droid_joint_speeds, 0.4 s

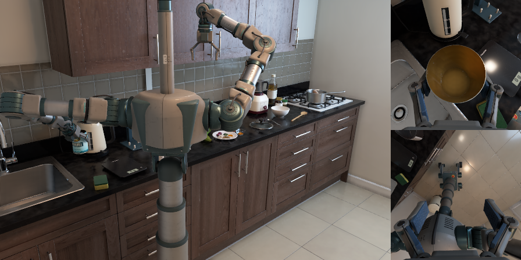R joints 135 28 -86 86 -49 115 -111, 367 -108 1524, 0 0 -100, 0 -100 0, 96. L joints 65 117 -95 127 -129 17 -142, 344 532 1113, 74 1 -68, 0 -100 -1, 73. Torso joints 537. Base. Camera -1216 -212 1747, 94 9 -34, 9 -100 0

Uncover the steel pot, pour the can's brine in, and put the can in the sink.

[0.00, 0.00, 0.00, 0.00, 0.00, 0.00, 0.00, 0.00, -1.25, 0.18, 0.33, -0.49, 0.36, -1.17, -0.22, 0.33, 0.000, 0.000, 0.000, 0.000]
